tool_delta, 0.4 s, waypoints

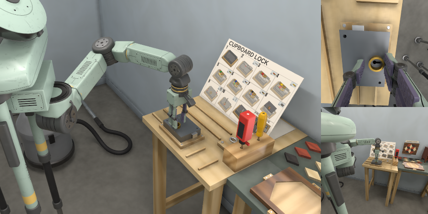R 75 851 1106, 0 100 0, -83 0 -56, 38. Base. Camera 932, 0 58 82, 100 0 0

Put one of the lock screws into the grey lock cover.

R548473498500500454480
